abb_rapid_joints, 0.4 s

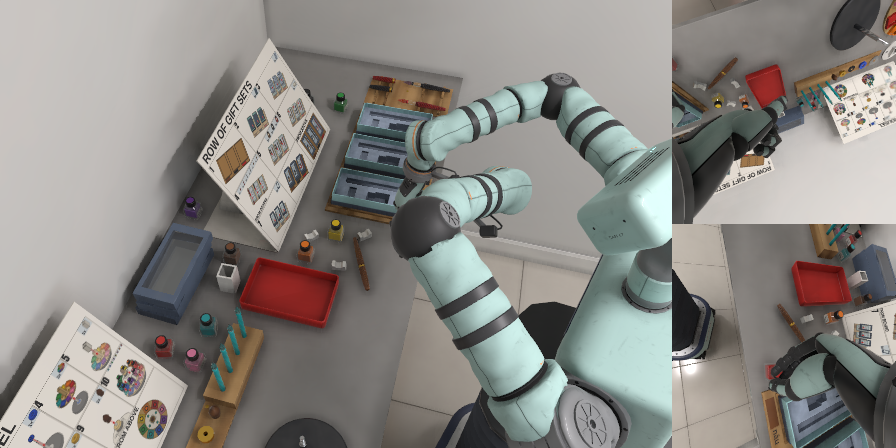R joints 77 59 -67 105 114 -96 38, 459 -179 126, -31 -39 -87, 53 69 -49, 3, tips 13 32 104, 20 47 105, 5 47 105. L joints 128 14 -98 102 142 -157 47, 437 18 317, 65 71 26, -37 -1 93, 0, tips 54 -80 66, 19 -41 58, 4 -41 60. Torso joints 238. Base. Camera 161 595 1142, 34 -51 -79, -83 -55 0
T_ROB_R: MoveAbsJ [76.9,59.3,-66.5,105.1,114.5,-96.3,38.4], vmax, fine, tool0;
T_ROB_R: g_MoveTo 2.5;
T_ROB_R: Set_thumb [12.8,31.7,104.3];
T_ROB_R: Set_index [19.5,46.5,104.9];
T_ROB_R: Set_middle [5.0,47.0,105.3];
T_ROB_L: MoveAbsJ [128.3,13.9,-98.0,102.4,142.3,-157.3,47.2], vmax, fine, tool0;
T_ROB_L: g_MoveTo 0.0;
T_ROB_L: Set_thumb [54.0,-80.2,66.5];
T_ROB_L: Set_index [18.9,-40.9,57.8];
T_ROB_L: Set_middle [4.4,-40.5,60.1];
Set_torso [238.1];
Set_base [0.0,0.0,0.0];

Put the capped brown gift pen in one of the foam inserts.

T_ROB_R: MoveAbsJ [74.1,57.1,-65.0,105.4,107.1,-90.9,38.9], vmax, fine, tool0;
T_ROB_R: g_MoveTo 17.6;
T_ROB_R: Set_thumb [12.8,22.5,104.3];
T_ROB_R: Set_index [19.5,56.7,105.0];
T_ROB_R: Set_middle [5.0,56.2,105.3];
T_ROB_L: MoveAbsJ [128.3,14.0,-97.9,102.6,142.2,-157.3,47.2], vmax, fine, tool0;
T_ROB_L: Set_index [18.9,-40.4,57.8];
T_ROB_L: Set_middle [4.4,-40.5,60.2];
Set_base [0.1,-0.1,0.0];
